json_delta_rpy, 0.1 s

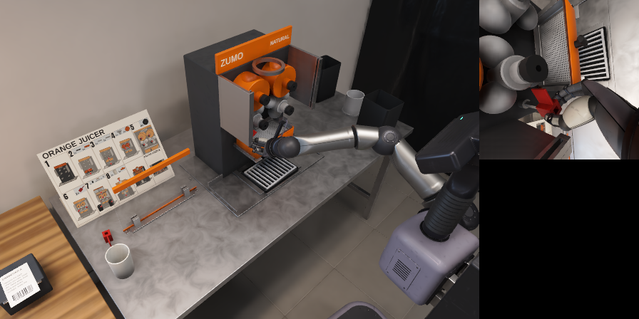R 670 142 978, 88 48 -5, 21 -47 -86, 21, tips 13 21 104, 20 55 105, 5 55 105, -9 36 47. Base. Camera -126 694 1775, 62 -40 -68, -54 -84 0

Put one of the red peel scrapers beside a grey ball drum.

{"arm": {"position": {"x": 1.4, "y": 0.7, "z": 1.1}, "grip": 0.08}}
